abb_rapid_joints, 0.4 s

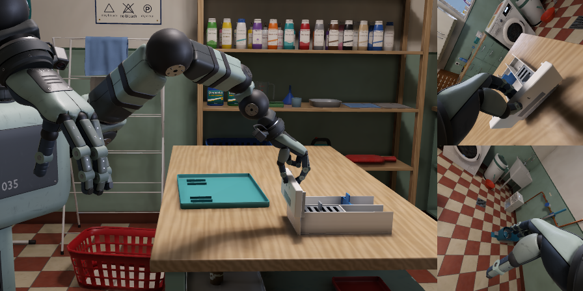R joints 156 37 53 99 67 -20 -31, 510 -223 283, 0 0 -100, 100 0 0, 81, tips 13 -10 103, 18 89 104, 3 90 105, -11 90 102. L joints 126 -8 -74 109 -51 3 20, 450 496 118, -3 5 -100, -80 -60 0, 15, tips 13 -25 104, 19 -52 105, 6 -52 105, -9 -33 50. Torso joints 631. Base. Camera 936 -590 419, -53 83 -19, 84 54 1
T_ROB_R: MoveAbsJ [156.1,36.5,52.5,99.3,67.5,-19.6,-31.0], vmax, fine, tool0;
T_ROB_R: g_MoveTo 80.6;
T_ROB_R: Set_thumb [12.5,-10.4,103.3];
T_ROB_R: Set_index [17.7,89.0,104.3];
T_ROB_R: Set_middle [3.3,89.6,105.3];
T_ROB_R: Set_ring [-10.5,89.9,102.2];
T_ROB_L: MoveAbsJ [126.3,-8.4,-73.9,109.3,-50.6,3.0,19.6], vmax, fine, tool0;
T_ROB_L: g_MoveTo 14.5;
T_ROB_L: Set_thumb [12.7,-24.8,104.2];
T_ROB_L: Set_index [19.5,-51.8,105.1];
T_ROB_L: Set_middle [6.0,-52.0,105.2];
T_ROB_L: Set_ring [-9.0,-33.1,50.5];
Set_torso [631.5];
Set_base [0.0,0.0,0.0];

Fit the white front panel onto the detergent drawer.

T_ROB_L: MoveAbsJ [126.2,-7.2,-73.9,109.0,-50.9,3.5,18.2], vmax, fine, tool0;
T_ROB_L: g_MoveTo 0.2;
T_ROB_L: Set_thumb [14.4,-41.0,99.3];
T_ROB_L: Set_index [19.0,-43.9,103.1];
T_ROB_L: Set_middle [5.3,-44.1,102.0];
T_ROB_L: Set_ring [-9.1,-33.0,50.5];
Set_base [0.0,0.1,0.0];
